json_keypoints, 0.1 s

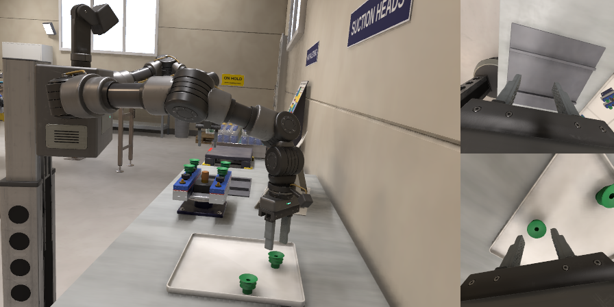R 619 -492 66, 0 0 -100, -79 -62 0, 52. L 528 390 166, 0 0 -100, 97 -25 0, 61. Base. Camera 328 -1397 450, 17 97 -18, 98 -16 7
{"right": {"points": [619.5, -492.3, 185.6, 647.3, -470.1, 65.5, 591.0, -514.4, 65.6]}, "left": {"points": [529.1, 390.1, 286.1, 567.7, 380.2, 165.9, 489.3, 400.1, 166.3]}, "base": [0.0, 0.0, 0.000]}

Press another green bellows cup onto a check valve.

{"right": {"points": [620.5, -493.1, 185.3, 648.9, -471.3, 65.2, 592.5, -515.6, 65.3]}, "left": {"points": [528.7, 390.5, 286.4, 567.6, 380.6, 166.3, 489.1, 400.4, 166.5]}}
